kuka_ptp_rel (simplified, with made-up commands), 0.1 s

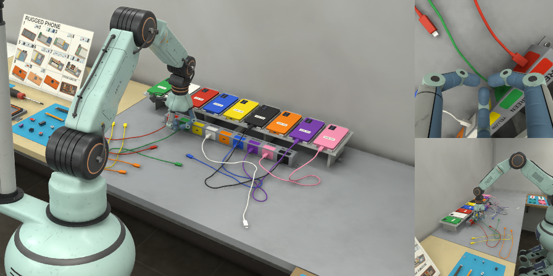R joints -4 36 90 6 45 1, 524 58 34, -2 9 -100, 100 -2 -2, 14, tips 0 -15 133, 13 8 133, -13 7 133. Torso joints 226. Base. Camera -874 -842 1019, 74 41 -53, 48 -87 0

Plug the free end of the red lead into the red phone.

PTP_REL {A1 -0.81, A2 -2.73, A3 4.24, A4 -0.86, A5 -2.12, A6 4.50}
GRIP(13.8)
